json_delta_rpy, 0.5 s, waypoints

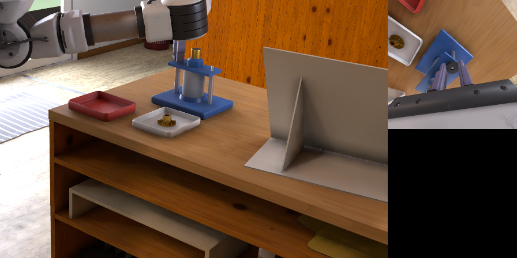R 725 194 130, -1 0 -100, 18 98 -1, 25. Base. Camera -37 -1320 608, 44 81 -38, 89 -45 7

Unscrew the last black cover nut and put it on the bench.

{"arm": {"position": {"x": 1.4, "y": -0.2, "z": 1.1}, "rotation": {"roll": 1.0, "pitch": -0.7, "yaw": 64.7}, "grip": 0.11}, "base": {"forward": 0.0, "left": -0.2, "turn_left": 0.0}}
